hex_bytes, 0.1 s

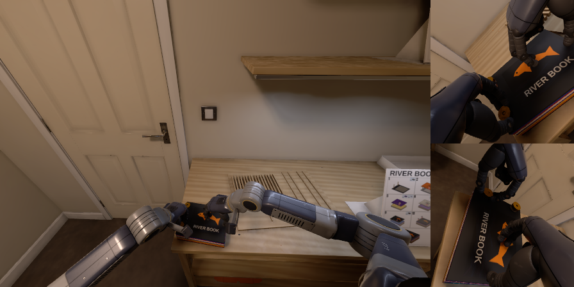R 5 599 326, 0 100 0, -89 0 46, 51, tips 16 14 124, 24 80 125, 7 80 125, -10 40 66, -22 39 59. L -133 596 306, 0 100 0, -28 0 -96, 18, tips 17 -30 124, 23 -62 124, 6 -64 125, -10 -40 65, -21 -39 59. Base. Camera 665, 0 57 82, 100 0 0

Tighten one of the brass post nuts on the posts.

80080080080080080074A7EC7FF7FC8008008008008008008008008008008008007F88068027F3819A64FF27EF80E8098008008008008008008008007F380A7FF7F2800800800
